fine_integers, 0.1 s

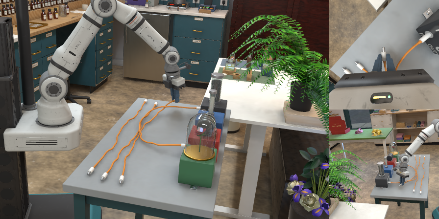R 608 100 57, 18 12 -98, 52 -85 -1, 12. Camera 290 -1605 687, 14 92 -37, 99 -13 6
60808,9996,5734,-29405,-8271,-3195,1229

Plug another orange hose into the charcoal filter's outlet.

61478,9165,6675,-30630,-3887,-3321,23
